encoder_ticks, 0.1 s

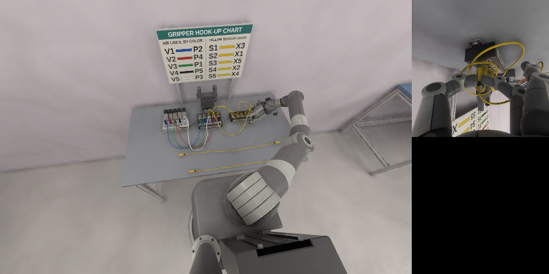R joints 64 111 102 41 149 -99 28, 690 -304 919, 35 70 -63, -88 47 3, 5, tips 0 -17 159, 30 95 176, 0 11 162, -30 94 176. Torso joints 910. Base. Camera 7 146 1763, 51 -8 -86, -15 -99 0
2777,3314,3211,2517,3746,917,2372,5,0,-17,159,30,95,176,0,11,162,-30,94,176,910,0,0,2048

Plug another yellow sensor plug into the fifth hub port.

2780,3303,3176,2516,3773,935,2351,0,0,-7,153,30,94,176,0,-5,152,-30,95,176,909,0,0,2048
